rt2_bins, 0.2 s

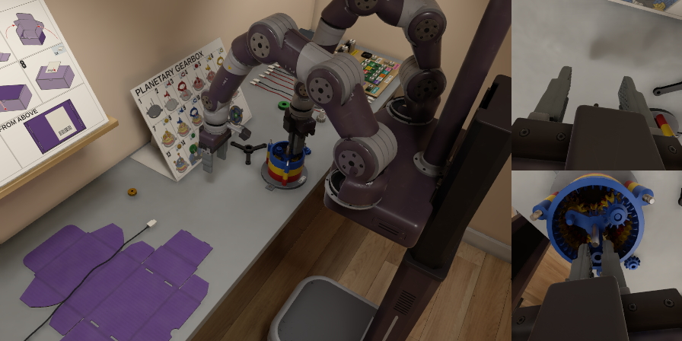R 319 -40 100, -1 0 -100, 89 -46 -1, 16. L 484 144 80, 1 0 -100, 6 -100 0, 61. Base. Camera -106 932 948, 37 -64 -67, -83 -55 7

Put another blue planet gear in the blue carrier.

0 128 127 125 128 128 123 230 128 128 128 128 128 128 91 128 128 128
